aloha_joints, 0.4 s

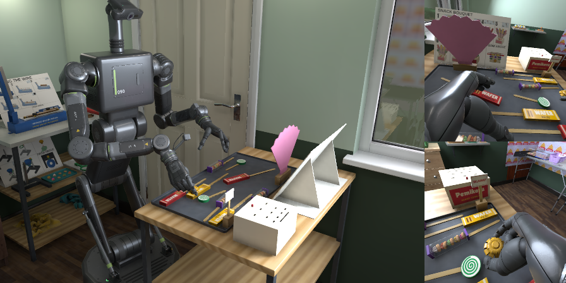R joints 37 18 -59 91 0 -68 106, 539 -18 74, 30 45 -84, 84 -55 0, 24, tips 15 19 124, 14 72 125, 6 45 64, -10 42 57, -22 41 52. L joints -20 14 9 132 26 -54 45, 382 225 140, 41 -58 -70, -87 -49 -10, 96, tips 15 12 123, 21 -106 124, 4 -106 125, -13 -107 122, -28 -104 102. Torso joints 381. Base. Camera 1577 -925 789, -68 65 -35, 69 73 2
[-0.345, 0.243, 0.155, 2.305, 0.459, -0.934, 0.781, 1.00, 0.015, 0.012, 0.123, 0.021, -0.106, 0.124, 0.004, -0.106, 0.125, -0.013, -0.107, 0.122, -0.028, -0.104, 0.102, 0.638, 0.307, -1.037, 1.588, -0.004, -1.194, 1.859, 0.25, 0.015, 0.019, 0.124, 0.014, 0.072, 0.125, 0.006, 0.045, 0.064, -0.010, 0.042, 0.057, -0.022, 0.041, 0.052, 0.381, 0.000, 0.000, 0.000]

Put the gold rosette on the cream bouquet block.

[-0.344, 0.243, 0.155, 2.304, 0.458, -0.935, 0.782, 1.00, 0.015, 0.012, 0.123, 0.021, -0.106, 0.124, 0.004, -0.106, 0.125, -0.013, -0.107, 0.122, -0.028, -0.104, 0.102, 0.639, 0.307, -1.037, 1.587, -0.004, -1.193, 1.858, 0.09, 0.015, 0.027, 0.123, 0.015, 0.064, 0.124, 0.006, 0.045, 0.064, -0.010, 0.041, 0.057, -0.021, 0.040, 0.053, 0.381, 0.005, -0.023, 0.158]
